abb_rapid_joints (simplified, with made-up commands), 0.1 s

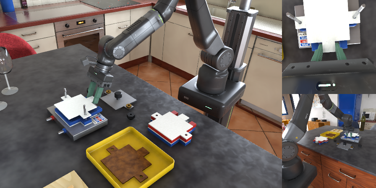R joints 19 43 78 9 35 -18, 638 -252 70, 42 -6 -91, -14 -99 0, 35. Torso joints 529. Base. Camera 1164 431 628, -66 -54 -53, -65 76 4
MoveAbsJ [19.5,42.8,77.9,8.8,34.9,-17.8], v10, fine, tool0;
g_MoveTo 35.2;
Set_torso [528.7];
Set_base [0.0,0.0,0.0];

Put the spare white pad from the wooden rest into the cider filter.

MoveAbsJ [19.5,43.2,78.1,8.9,34.2,-18.0], v30, fine, tool0;
g_MoveTo 32.2;
Set_base [-0.1,-0.1,0.0];
